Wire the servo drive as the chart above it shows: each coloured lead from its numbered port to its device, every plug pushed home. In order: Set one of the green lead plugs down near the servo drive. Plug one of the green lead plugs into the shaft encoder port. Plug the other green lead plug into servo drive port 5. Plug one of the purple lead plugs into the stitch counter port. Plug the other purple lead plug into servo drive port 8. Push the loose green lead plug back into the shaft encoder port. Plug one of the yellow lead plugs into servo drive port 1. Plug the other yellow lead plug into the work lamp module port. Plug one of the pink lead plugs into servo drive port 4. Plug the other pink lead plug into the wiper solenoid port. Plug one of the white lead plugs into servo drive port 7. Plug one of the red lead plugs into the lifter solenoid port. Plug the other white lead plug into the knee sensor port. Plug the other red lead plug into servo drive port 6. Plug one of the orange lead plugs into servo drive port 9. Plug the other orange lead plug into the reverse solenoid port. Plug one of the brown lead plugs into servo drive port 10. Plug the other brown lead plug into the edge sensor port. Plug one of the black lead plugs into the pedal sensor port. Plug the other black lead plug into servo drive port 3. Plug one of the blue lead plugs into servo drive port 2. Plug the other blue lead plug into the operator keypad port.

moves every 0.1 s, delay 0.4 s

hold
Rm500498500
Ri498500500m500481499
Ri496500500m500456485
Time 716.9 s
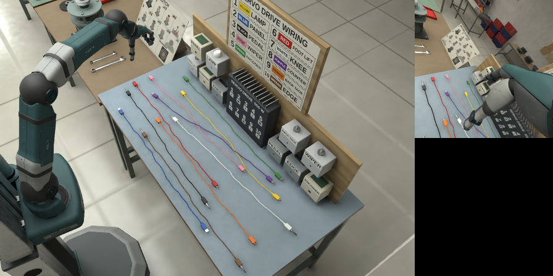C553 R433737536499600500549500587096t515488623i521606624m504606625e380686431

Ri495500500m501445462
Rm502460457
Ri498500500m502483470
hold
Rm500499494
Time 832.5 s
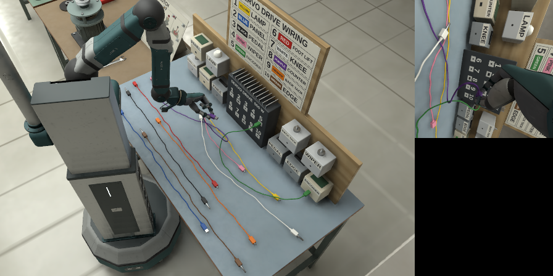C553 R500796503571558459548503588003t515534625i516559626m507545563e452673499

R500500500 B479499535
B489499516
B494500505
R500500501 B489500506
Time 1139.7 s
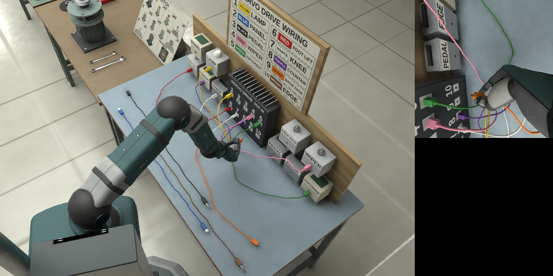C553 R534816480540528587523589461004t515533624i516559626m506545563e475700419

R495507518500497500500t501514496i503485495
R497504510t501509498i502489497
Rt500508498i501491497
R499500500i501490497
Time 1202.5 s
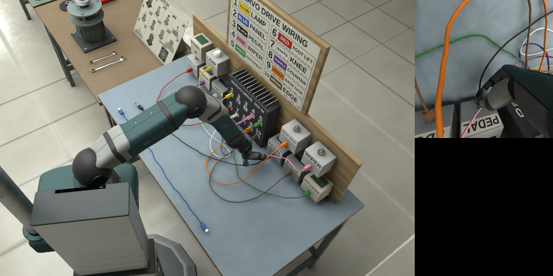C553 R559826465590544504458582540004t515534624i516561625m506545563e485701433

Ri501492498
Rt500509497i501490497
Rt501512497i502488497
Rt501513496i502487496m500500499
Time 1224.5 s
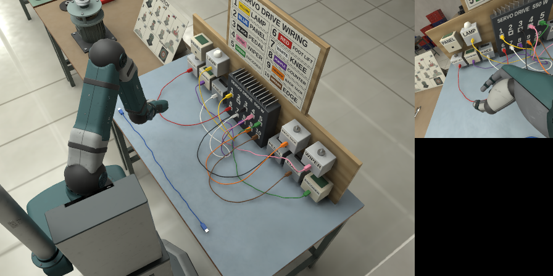C553 R430791515454555569588534532015t515526624i515568625m506544574e424669446

R500500501 B496500532
R501500500 B497500519
R501500500
hold
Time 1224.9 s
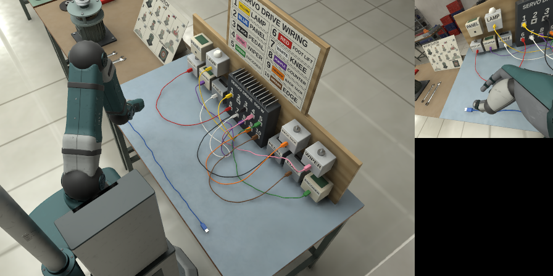C553 R407791513443555561582534547015t515526624i515568625m506544574e413669444

hold
hold
R501509504502499498500 B500500500
R502519509505497496500
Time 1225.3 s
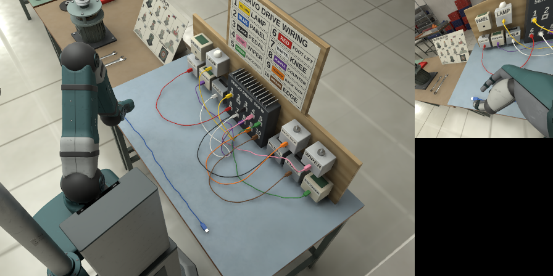C553 R403791512441555559580533550015t515526624i515568625m506544574e411669443

R502531514508496494500
R502540517510495492500
R502545519510495492500
R502546520509496493500
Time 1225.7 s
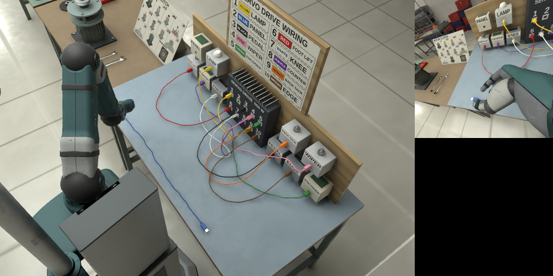C553 R403795514441555559580529552015t515526624i515568625m506544574e411674447

R500543518507497495500
R499538515504498497500
R499529511502499498500
R499520507
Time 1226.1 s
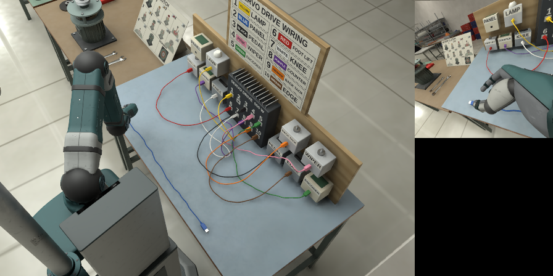C553 R404813522443553562578513561015t515526624i515568625m506544574e412696459

R500510504
hold
hold
R500500500500500500500
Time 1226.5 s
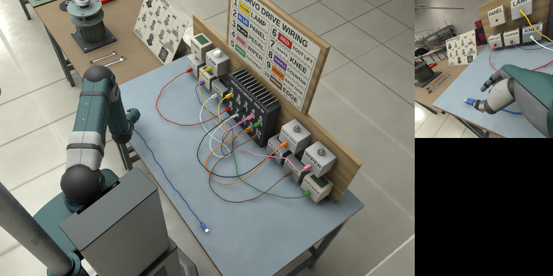C553 R403826527443553563577508563015t515526624i515568625m506544574e411711464

R500500500
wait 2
R497502504
R493505510500499500500
R491507514500498500500
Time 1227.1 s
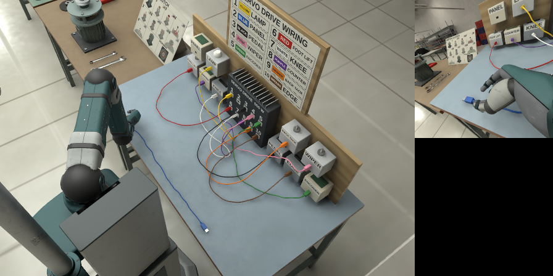C553 R403827528443553563577508563015t515526624i515568625m506544574e411712464

R490509515500498500500
R491510514500498500500
R492512512
R494511509500499500500
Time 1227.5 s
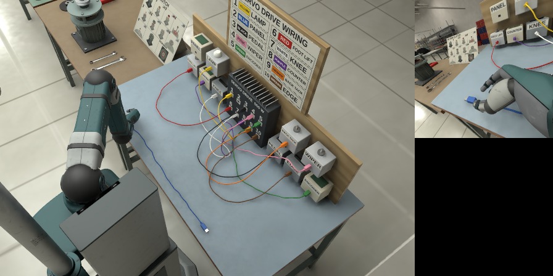C553 R400829532442553562576508565015t515526624i515568625m506544574e410715464

R496510505
R499506502
R500504500
R501502500
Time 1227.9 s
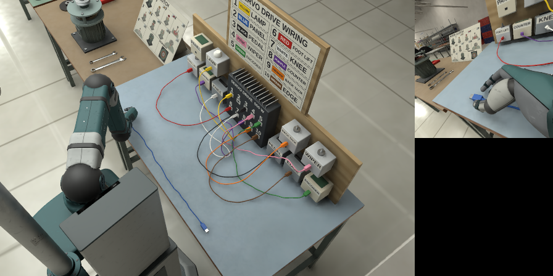C553 R397834537441553561575508566015t515526624i515568625m506544574e408721465

hold
R500501500
hold
Rt500504500i499496500
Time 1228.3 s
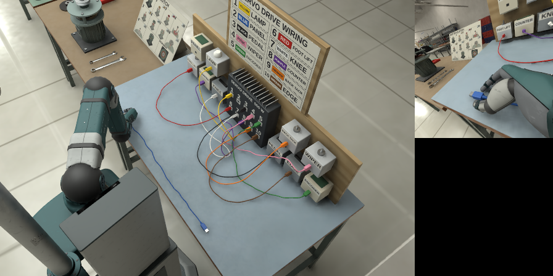C553 R397836537441552561575508566014t515526624i516567625m506544574e408723465

hold
Rt500504500i500495500
Rt500504500i500494500
Ri500494500
Rt500504500i501494500
Rt500501500i500496499
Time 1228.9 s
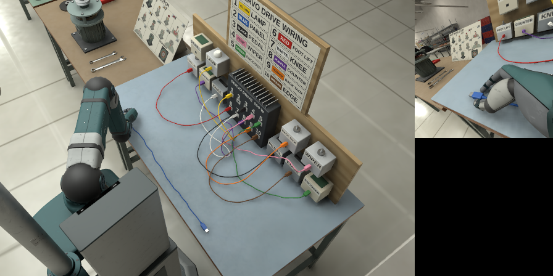C553 R397836537441552561575507566009t515530624i515564626m506544574e408723465

Rt500507498i501491497m500500498
Rt501513496i502486495m500500497
Rt502516495i503485494m500500497
Rt502516495i503484494m500500497
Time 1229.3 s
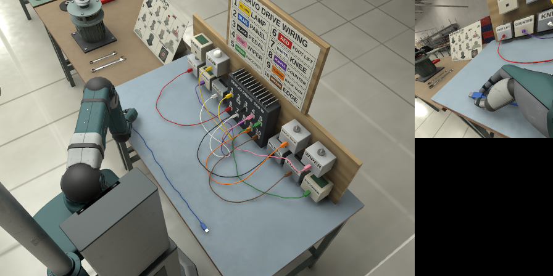C553 R397836537441552561575508566005t515531625i516560626m506544574e408723465

Rt501511497i502489497m500500497
Rt500507498i500493498m500500497
Rm500500497
Rm500500497
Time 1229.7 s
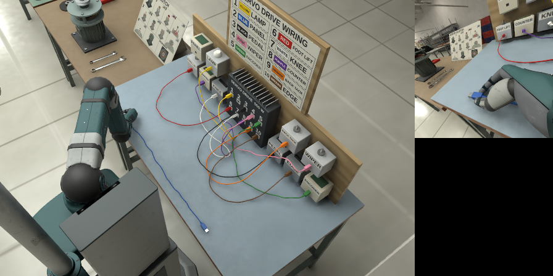C553 R397836537441553561575508566003t515533624i516558625m506544571e408723465

R500499500t501509498i501491497m500500497
R502490500t502511497i502490496m500500497
R506479500500501500500t501509497i501491497m500500497
R512472499500502500500t501508498i501493498m500501498
R519470497500503500500
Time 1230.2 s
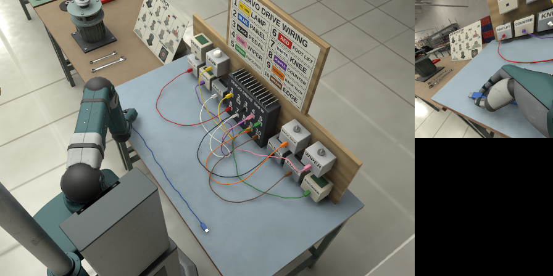C553 R397836537441553561575508566004t515532624i516559626m506544566e408723465

R533475492500506500500
R546481488500509500500
R554484485500510500500t501509498i502490497
R558485484500511500500t501510497i502489496
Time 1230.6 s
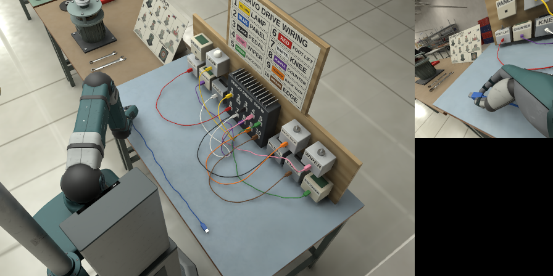C553 R402825537443553563577508564005t515532624i516559626m506545563e411712464

R560485483500512500500t501512497i502487496
R560485482500512500500t501513496i502486495
R559487479500512500500t501515495i502485494
R557488476500512500500t502516495i503484494
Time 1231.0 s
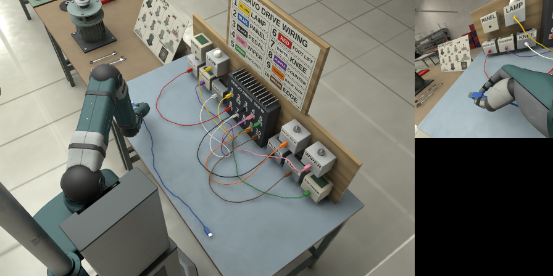C553 R421818532451553569584508554004t515533624i516559626m506545563e423703461

R554489474500512500500
R550491472500511500500
R546492469500511499500
R544493466500511500500
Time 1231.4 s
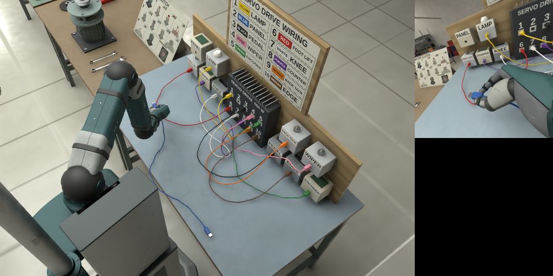C553 R449811522466553578593508536004t515533624i516558626m506545563e436697455

R542494465500511500500
R541495464500511500500
R541495463500511500500
R541495463500511500500
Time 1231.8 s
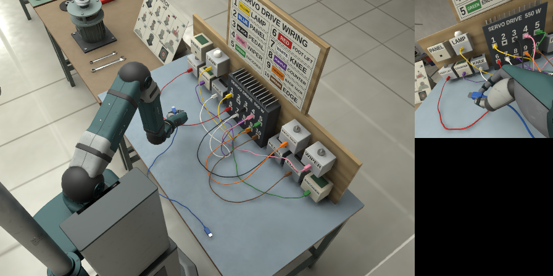C553 R470807509479553582598508520004t515533624i517558626m506545563e447693449

R540495464500511500500
R538495467500511500500
R530496473500508500500
R520497481500506499500t503513496i501487495
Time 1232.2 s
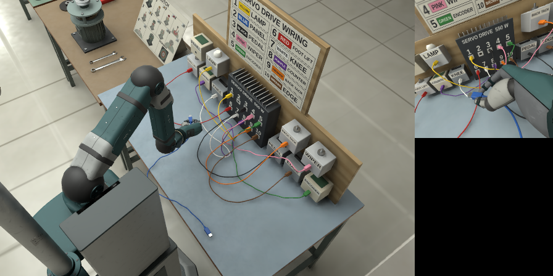C553 R487805494493553585600508503004t515533624i517558626m506545563e458690440

R511499490t503512497i501488496m500500499
Rt502507498i500493498
Rt501507498
Rm500500501
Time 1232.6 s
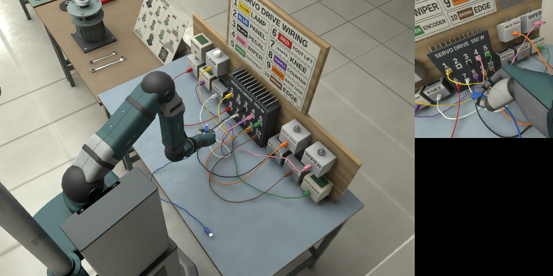C553 R500803482504553585599508491004t516533624i517559626m506545563e464688433

hold
hold
B505500501
B514500501
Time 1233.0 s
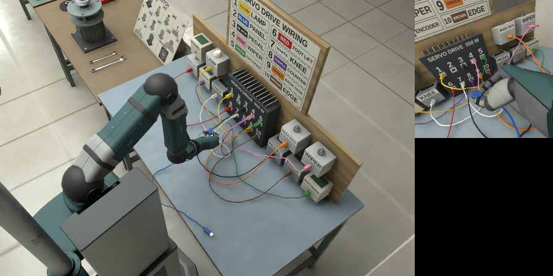C553 R501804481505553585599507490005t517533624i516559626m506545562e465689433

B525500502
B535500503
B543500504
B550500505
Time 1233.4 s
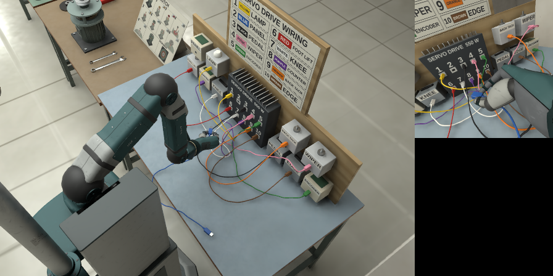C553 R501803482504553585599507490005t517533624i516559626m507545563e463689435

B557500506
B563500507
Rt499507498 B566500507
B567501507
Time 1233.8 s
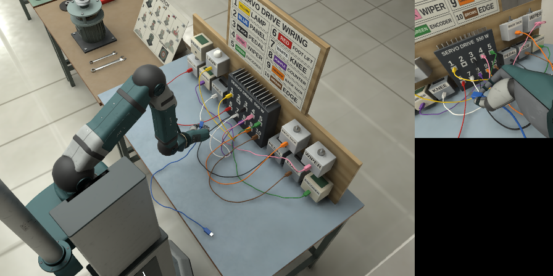C553 R488804495504553585599507491004t517533624i516559626m507545563e450689448

B568501507
B567500506
B564500505
B559500507
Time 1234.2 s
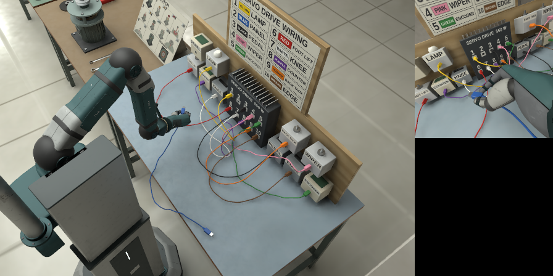C553 R466804515502553585600507493005t516533624i516559626m507545563e428689468

B554501507
B547500505
B538500502
B528500502
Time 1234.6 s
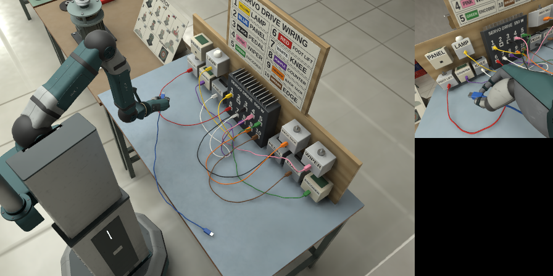C553 R443804536500553585600507495004t515533624i516559626m507545563e406689488

B519500503
hold
B505500496
B509500486
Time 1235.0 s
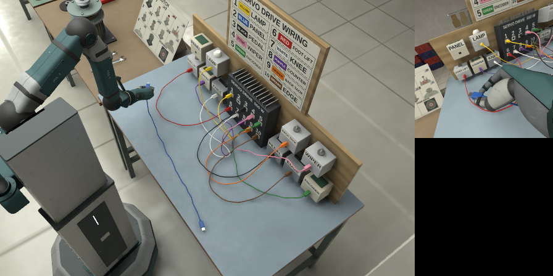C553 R427804550499553585600507496004t515533624i516559626m507545563e393689500

B517500474
R498500501 B524499463
R500500500 B531499452
B537498443
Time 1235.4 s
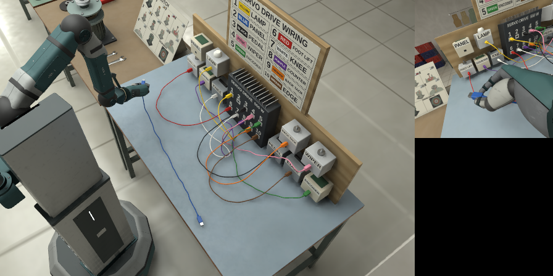C553 R425803552500553585600507496004t515533624i516559626m507545563e391689502

B543498435
R500500500 B547497430
B550497426
R501500500500500501500 B551496423
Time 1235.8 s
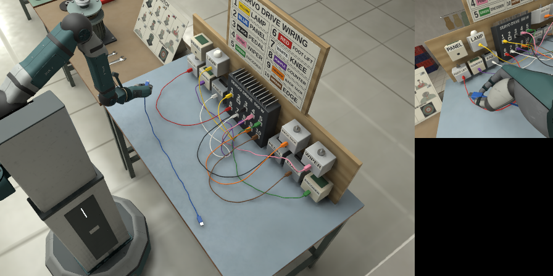C553 R432803550512553584598507481004t515533624i516559626m507545563e391689505

R501500500 B552496422
R500500500500500500500 B551496424
B549497427
B546497431
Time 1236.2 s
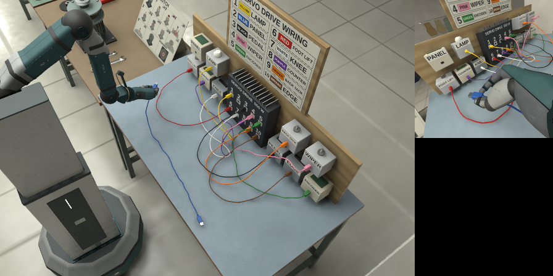C553 R441803545530553579591508460004t515533624i516559626m507545563e391688510

B543497437
B538498445
B531498455
B524499464
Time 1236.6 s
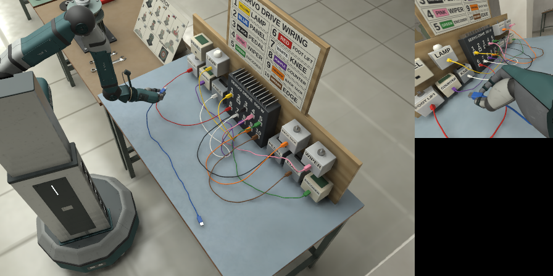C553 R448803539545553572582508443004t515533624i516559626m507545563e392688515

R500500499 B516499476
B509499487
R500500501
hold
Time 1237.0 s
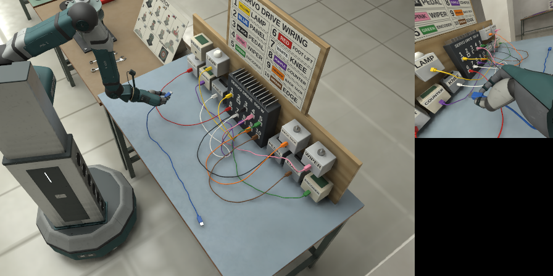C553 R453804533556553563571507430004t515533624i516559626m507545563e394688518

hold
hold
hold
R509496494500501500500
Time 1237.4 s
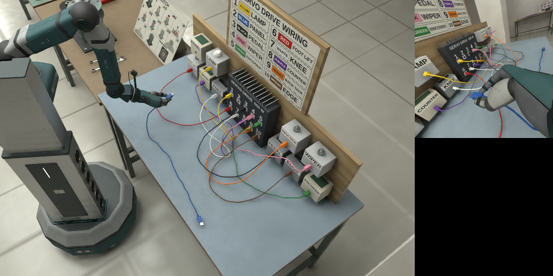C553 R453804533558553562569508428004t515533624i516559626m507545563e394688519

R520492488500503500500
R530489482500504501500
R536487478499504501500
R539485475499505500500t501508498i501491497
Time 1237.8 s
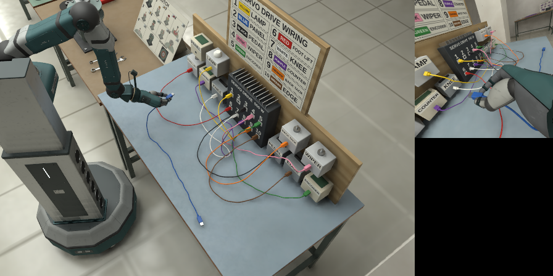C553 R455803532559553561569508428004t515533624i516559626m507545563e394688519

R540485474500505500500t502509497i502490496
R543487475500504501500t502511497i502488496
R545490478499503501500t501513496i502487496
R548494481499502501500t501514495i502486495m500500499
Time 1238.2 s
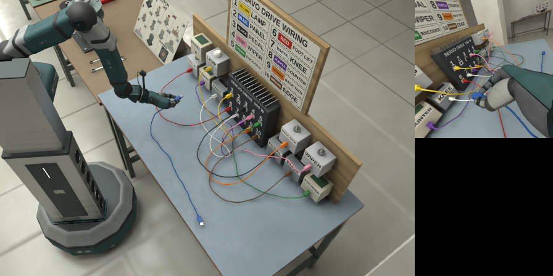C553 R468799524561554558565508424004t515533624i516559626m507545563e393685514

R551498483499502501500t501515495i503484494
R551503488
R550506493
R545509500500499500500
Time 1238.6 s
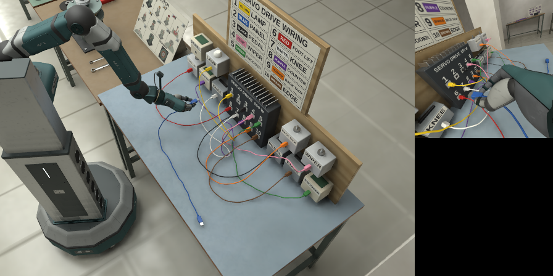C553 R490793514564555554560508421004t516533624i516559626m507545563e394688510

R538512506
R529512508499498500500
R520510508
R510505505
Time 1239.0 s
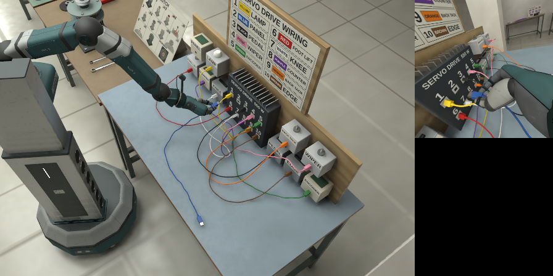C553 R509795511564555554560509420004t516533624i517559626m507545562e400702509

R502502501
Rt501510497i501489496
Rt501506499i500493498
R500500500500500500500
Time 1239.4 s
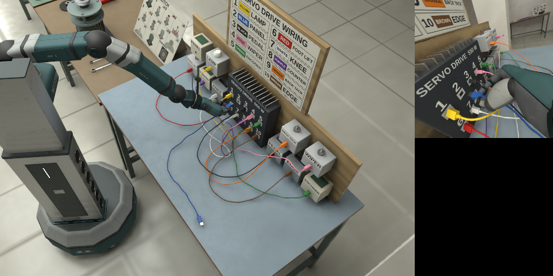C553 R520800515562556555562508422004t516533624i517559626m507545562e402713511

Rt501507498m500500501
hold
hold
R503500502499499500500
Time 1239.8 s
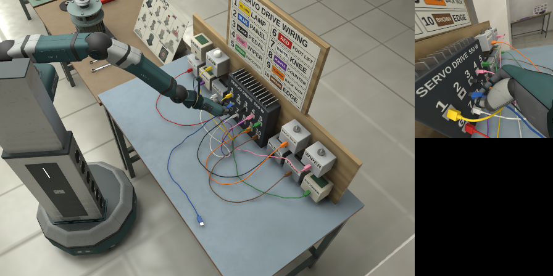C553 R521800515562556555562508422005t516532624i516559626m507545562e402713510

R506500504498498500500
R508500506498498500500
R508500506498498500500
R508499505
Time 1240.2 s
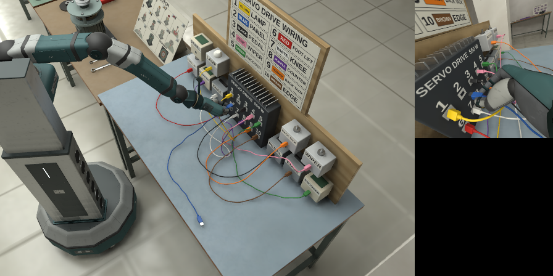C553 R521800515562556555562508422004t516533624i516559626m507545563e402713511

R507500504
R506499504
R505499503500500500500
hold
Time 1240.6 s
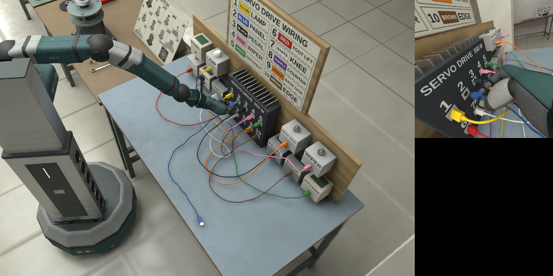C553 R525800518560558555564506423004t516533624i516559626m507545563e403717512

Rt501508498i502490497
R501500502t501510497i502489496
Rt502512497i502487496
Rt502513496i502486495
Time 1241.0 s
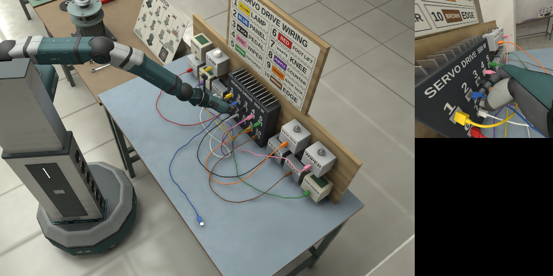C553 R526800518560558555564506424004t515533624i516559626m507545563e403719512

R501500501t502515495i502485494m500500499
Rt503518493i504481492
Rt504527489i505473487
Rt504528488i505472486
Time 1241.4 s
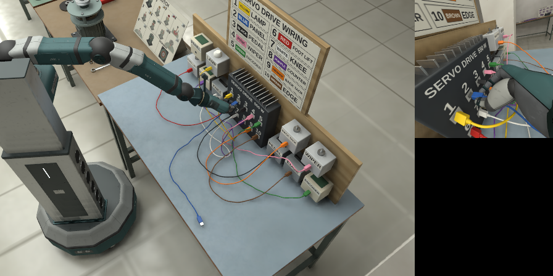C553 R526800519560558555564506424004t515533624i516559626m507545563e403719512

Ri504471486
R500500503
R501500504501500500500
R503500505
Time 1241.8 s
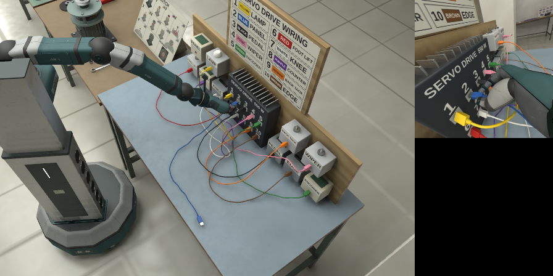C553 R526800518560558555564506424003t515534624i517558626m507545562e403719512

R505500506
R505501507
R505500508
R506501509500499500500
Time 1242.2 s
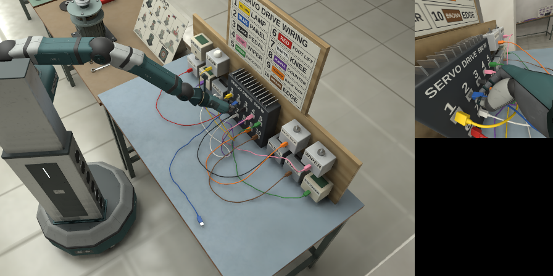C553 R527800519560557556564507424003t515534623i516559625m507545562e403720512

R508501510
R509501510
R510501511500499499500
R511502512
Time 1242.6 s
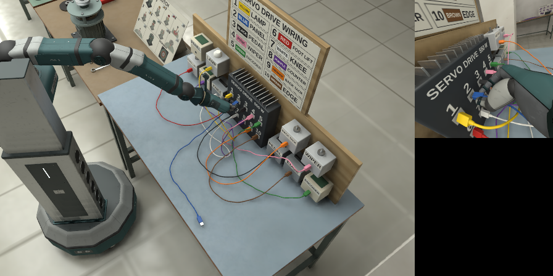C553 R528800520560557556564507424002t513534623i516559625m507545562e403721512

hold
R503501505
hold
hold
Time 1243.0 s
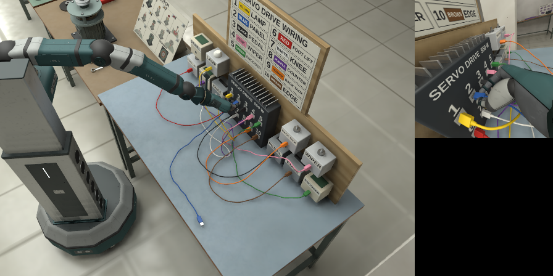C553 R530800522560557557565507424002t513534623i516559625m507545562e403724513

R501501502500500500500t503514495i503485494
R499500500t501500500i500499500
R499500499t500498500i500502500
R499500499500500500500t500496500i499504500
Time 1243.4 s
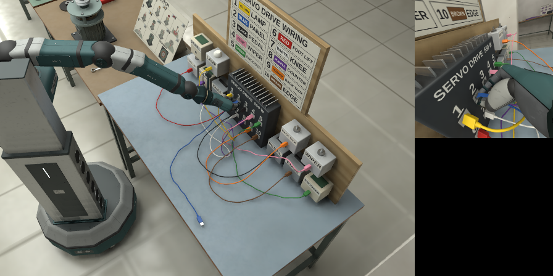C553 R530799522560557557565507424003t513534623i516558625m507545562e403725513

R496501499
R494503498
R493503496500501500500t500501500
R493502496t500501500
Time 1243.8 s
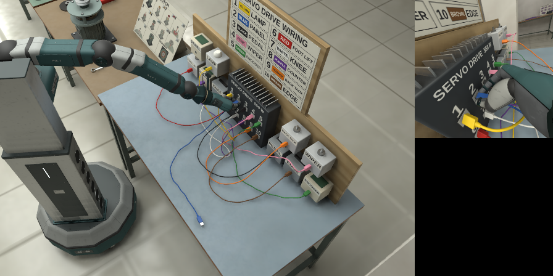C553 R530799522560557556565507424006t513531624i516561626m507545562e403724513

Ri500501500m500500501
R498501500t501500501m500499505
Rm500499504
Rm500499507
